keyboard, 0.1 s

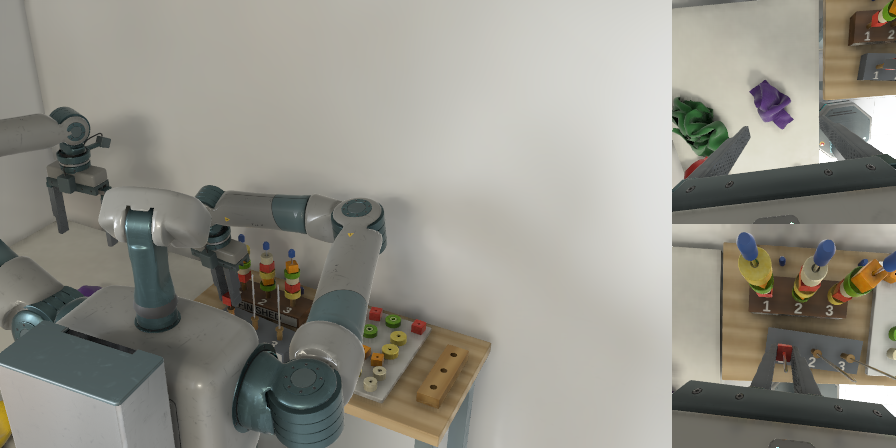R -236 998 1441, 9 99 15, 84 0 -55, 25. L -556 861 1492, 0 100 0, 92 0 -40, 128. Base. Camera 1090, 0 49 87, 100 -1 0

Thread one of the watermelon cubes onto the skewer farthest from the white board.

R> f3 x2
